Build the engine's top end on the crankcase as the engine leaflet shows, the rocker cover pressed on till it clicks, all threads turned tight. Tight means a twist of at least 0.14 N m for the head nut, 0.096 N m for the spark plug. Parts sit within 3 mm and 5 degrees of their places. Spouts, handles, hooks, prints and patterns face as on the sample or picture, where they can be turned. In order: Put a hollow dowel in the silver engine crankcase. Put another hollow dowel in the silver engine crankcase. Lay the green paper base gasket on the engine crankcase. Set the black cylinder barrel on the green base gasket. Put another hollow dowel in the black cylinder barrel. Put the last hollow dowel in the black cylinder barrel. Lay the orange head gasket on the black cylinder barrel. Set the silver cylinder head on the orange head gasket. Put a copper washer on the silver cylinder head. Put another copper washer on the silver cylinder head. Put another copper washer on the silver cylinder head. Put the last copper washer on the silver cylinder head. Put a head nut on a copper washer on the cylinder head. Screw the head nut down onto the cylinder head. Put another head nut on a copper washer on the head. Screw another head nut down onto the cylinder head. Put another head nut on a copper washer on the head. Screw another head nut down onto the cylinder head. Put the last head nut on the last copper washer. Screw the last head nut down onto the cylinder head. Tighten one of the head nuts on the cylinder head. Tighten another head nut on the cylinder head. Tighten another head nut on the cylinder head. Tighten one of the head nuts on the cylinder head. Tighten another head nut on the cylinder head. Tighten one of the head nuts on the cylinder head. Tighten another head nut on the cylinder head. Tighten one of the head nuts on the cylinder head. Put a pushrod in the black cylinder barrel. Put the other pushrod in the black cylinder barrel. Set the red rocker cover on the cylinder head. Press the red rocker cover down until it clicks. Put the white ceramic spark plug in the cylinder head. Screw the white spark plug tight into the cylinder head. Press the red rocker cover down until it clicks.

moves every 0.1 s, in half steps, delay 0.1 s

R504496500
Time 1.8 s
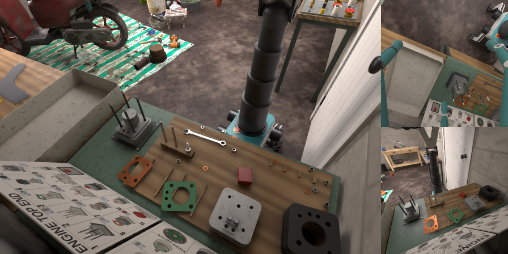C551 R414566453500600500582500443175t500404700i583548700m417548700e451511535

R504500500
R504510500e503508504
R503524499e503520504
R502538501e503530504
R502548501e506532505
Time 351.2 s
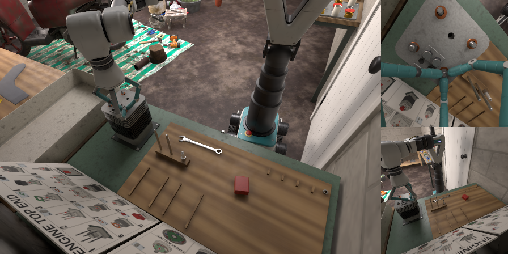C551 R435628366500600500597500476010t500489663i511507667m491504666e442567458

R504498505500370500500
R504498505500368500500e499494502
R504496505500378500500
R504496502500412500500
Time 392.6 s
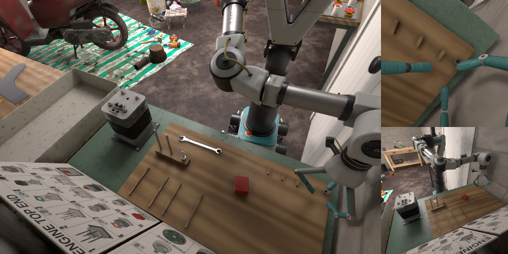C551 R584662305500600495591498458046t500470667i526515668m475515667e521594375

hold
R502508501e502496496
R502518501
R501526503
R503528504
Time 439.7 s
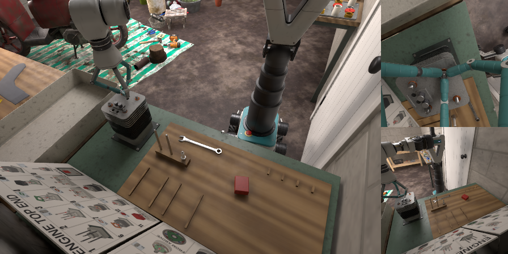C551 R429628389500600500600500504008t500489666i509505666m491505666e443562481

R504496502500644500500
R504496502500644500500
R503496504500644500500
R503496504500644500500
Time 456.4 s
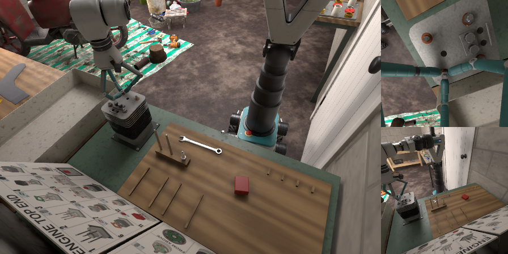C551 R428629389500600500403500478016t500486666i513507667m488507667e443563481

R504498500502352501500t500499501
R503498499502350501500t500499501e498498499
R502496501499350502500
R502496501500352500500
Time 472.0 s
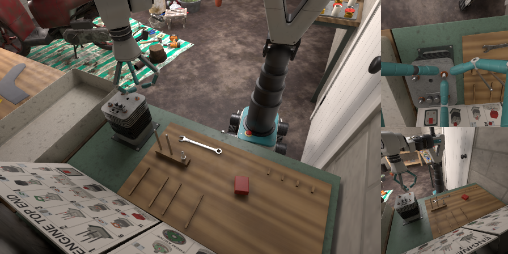C551 R448621385499600499545500411022t500483667i515509667m485509667e442564476

R613532478501452498500
R610538479501452498500
R609544481500452500500
R609546481500452500500
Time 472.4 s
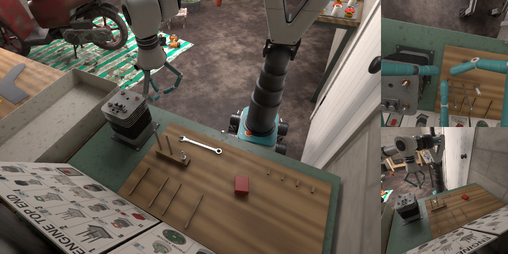C551 R466626381500600500568500426022t500483667i515509667m485509667e442568469

R608548480500450500500
R608550480500452500500
R608550480500452500500
R608548480500452500500e515546438
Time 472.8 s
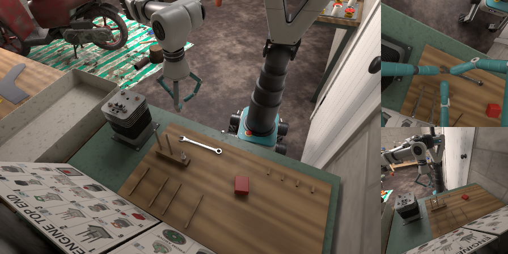C551 R483635378499600500585500448022t500483667i515509667m485509667e443575459

R608548480500452500500
R608548480498450499500
R608550480498450499500
R607550481500452500500
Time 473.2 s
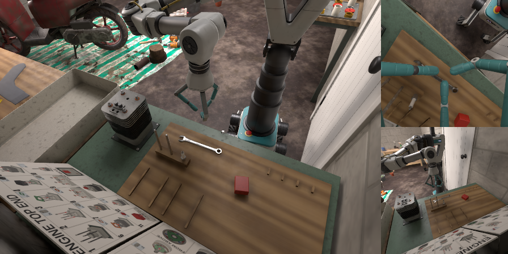C551 R500643374499600500596500473022t500483667i515509667m485509667e446584447

R601556483500456500500
R587570485500462500500
R565576489500472500500
R537572494
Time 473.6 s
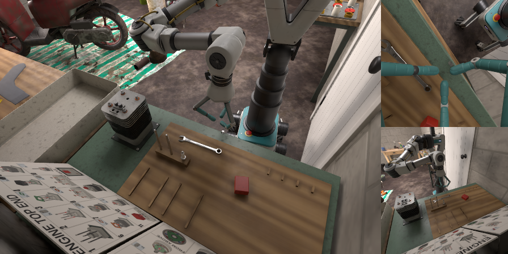C551 R516653371499600500600501497022t500483667i515509667m485509667e452593436

R517552498498492499500
R506530501
hold
hold
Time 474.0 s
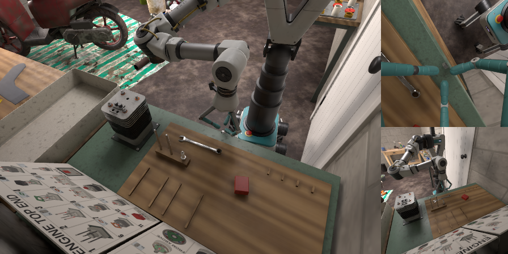C551 R519661370500600500600500502022t500483667i515509667m485509667e455599434

hold
hold
R503508504500490500500
R503520504500482500500
R500530504500478500500
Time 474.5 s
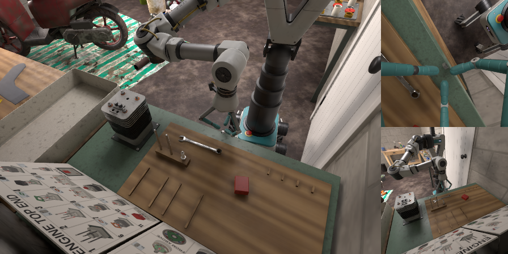C551 R519662370500600500600500503022t500483667i515509667m485509667e455599435

R501532503500482500500
R500526500500488500500
R498518495
R498510490
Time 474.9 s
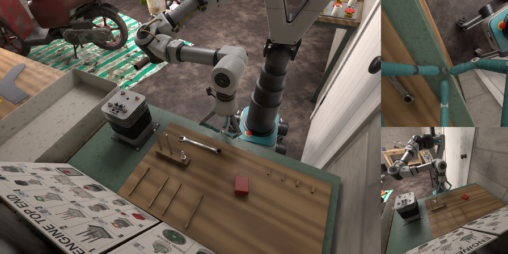C551 R519667371500600500599500514022t500483667i515509667m485509667e455600436

R498504487
R497500485
R497496485
R498488490
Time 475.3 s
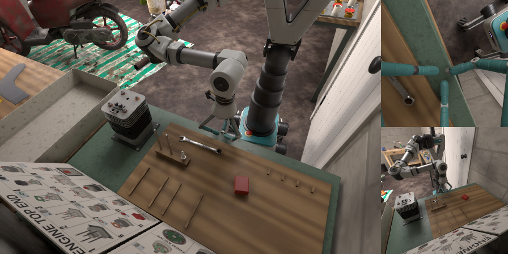C551 R518669369500600500599500515022t500483667i515509667m485509667e455601435

R500478496
R504468505
R505464512
R505472512
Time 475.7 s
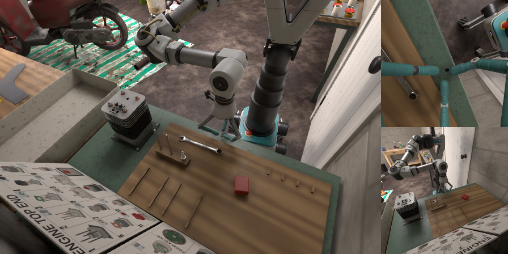C551 R517666367500600500599500515022t500483667i515509667m485509667e455600434

hold
hold
hold
hold
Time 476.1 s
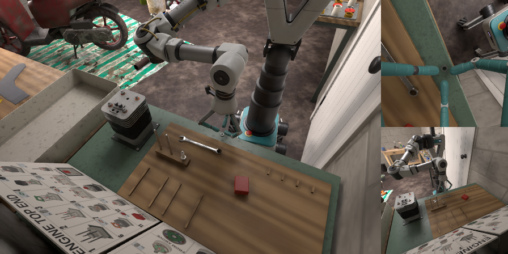C551 R518663369500600500599500515022t500483667i515509667m485509667e455598434

R504508502
R504518502
R504526502
R502528501
R502526501
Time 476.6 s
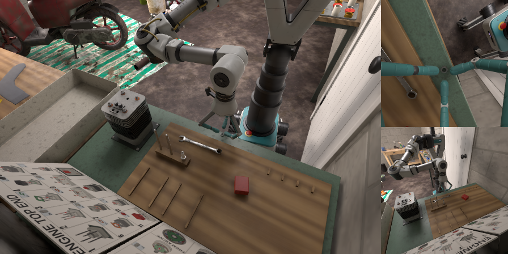C551 R518665369500600500599500515022t500483667i515509667m485509667e455599435

R502522501
hold
hold
hold
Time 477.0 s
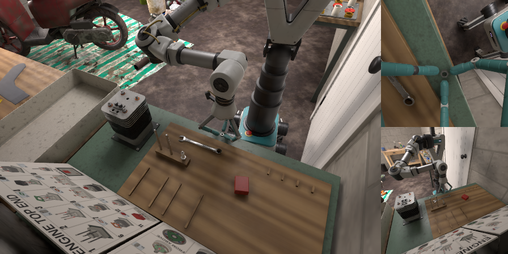C551 R518669369500600500599500515022t500483667i515509667m485509667e455601436

Rt500503500i498499500m502499500
Rt500505500i496497500m504498500
Rt500505500
Rt500505500i496498500m504498500
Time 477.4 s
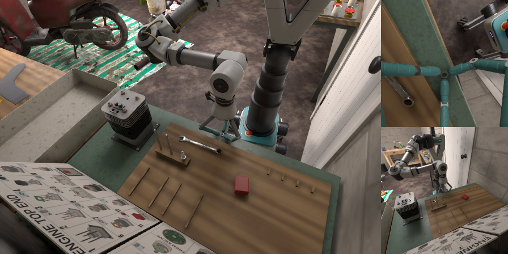C551 R518670369500600500599500515016t500486667i512507667m487507667e455601436

Rt500505500i496498500m504498500
Rt500505500i496498500m504498500
Rt500505500i500500501m500499500
Rt500501499i498499499m502498499
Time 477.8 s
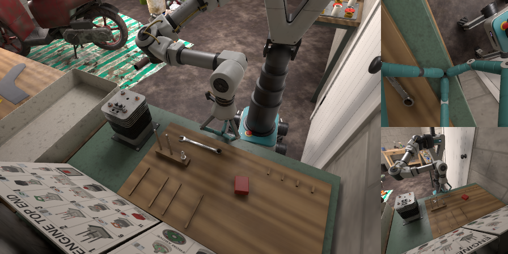C551 R518670369500600500599500515007t500492667i509505668m490506668e455601436

Rt500501498i496498497m504498497
hold
Rt500503499i495497498m505498498
Ri495498498
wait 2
R504494502
R503488499
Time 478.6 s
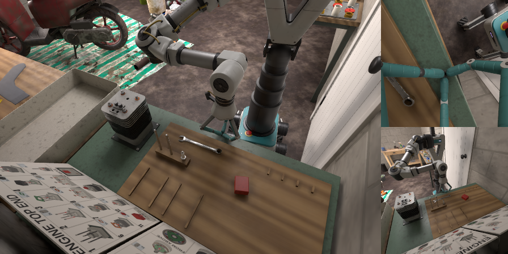C551 R518670369500600500599500515007t500493667i509505668m490505668e455601436

R502480496
R499476493
R497476492
R496478491
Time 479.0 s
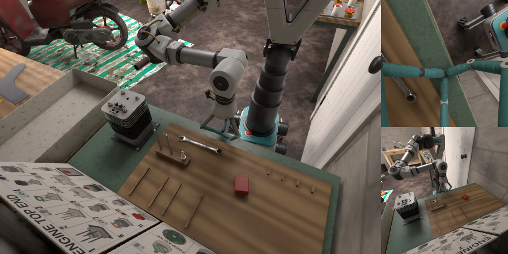C551 R518667368500600500599500515007t500493667i509505668m490505668e455600435

R498484495
hold
hold
R502496501
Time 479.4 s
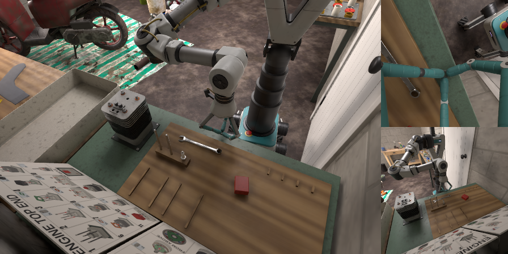C551 R517665367500600500599500515007t500493667i509505668m490505668e455599434

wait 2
R495492502500498500500
R487486504500496500500
R472476506499492502500
R460466508499488502500
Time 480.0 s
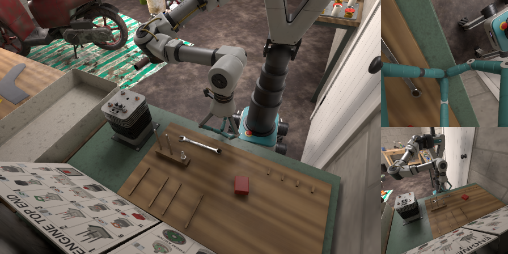C551 R516664367500600500599500515007t500493667i509505668m490505668e454598435

R444456512500484500500
R434448513500480500500
R426444516500478500500
R424442517502478501500
